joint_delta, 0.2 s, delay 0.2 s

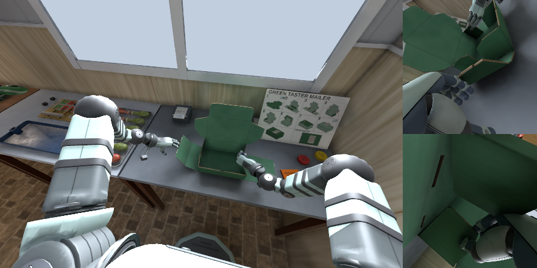R joints 90 18 10 92 -63 35 -161, 578 -113 66, 95 -4 -31, 4 100 0, 0, tips 13 39 102, 14 47 105, 6 38 52, -8 36 47. L joints 109 20 -22 87 -62 -7 -67, 507 260 72, 9 -16 -98, -51 84 -18, 57, tips 13 -5 105, 18 -75 105, 4 -75 106, -10 -75 103. Torso joints 767. Base. Camera 131 20 697, 64 13 -76, 21 -98 0

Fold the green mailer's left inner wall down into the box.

R483500497486483500479501t505530480i508466477m500500500r500500500 L519454528534506520499501t500499500i500500500m500499500r500500500 B500500500
